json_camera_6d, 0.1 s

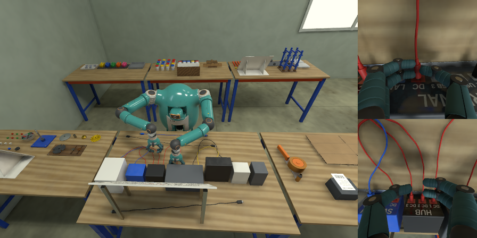R -180 254 1300, 4 81 59, 100 -5 1, 19, tips 0 -18 130, 12 18 130, -12 17 130. L -15 360 1266, 4 81 59, 99 6 -14, 5, tips 0 12 129, 12 -11 130, -12 -10 130. Base. Camera 1966, -4 -78 -63
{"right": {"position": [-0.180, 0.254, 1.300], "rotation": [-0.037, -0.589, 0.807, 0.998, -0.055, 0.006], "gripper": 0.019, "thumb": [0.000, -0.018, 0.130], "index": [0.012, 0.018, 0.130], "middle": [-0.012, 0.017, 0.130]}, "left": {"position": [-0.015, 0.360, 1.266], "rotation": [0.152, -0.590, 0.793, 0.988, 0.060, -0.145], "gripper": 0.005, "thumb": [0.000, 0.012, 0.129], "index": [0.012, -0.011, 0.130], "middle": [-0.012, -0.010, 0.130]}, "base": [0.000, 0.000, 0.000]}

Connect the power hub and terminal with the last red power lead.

{"right": {"position": [-0.180, 0.255, 1.300], "rotation": [-0.037, -0.591, 0.806, 0.998, -0.055, 0.006], "gripper": 0.019, "thumb": [0.000, -0.018, 0.129], "index": [0.012, 0.017, 0.130], "middle": [-0.012, 0.017, 0.130]}, "left": {"position": [-0.015, 0.364, 1.258], "rotation": [0.152, -0.586, 0.796, 0.988, 0.060, -0.144], "gripper": 0.000, "thumb": [0.000, -0.009, 0.112], "index": [0.012, 0.008, 0.118], "middle": [-0.012, 0.009, 0.117]}, "base": [0.000, 0.000, 0.000]}
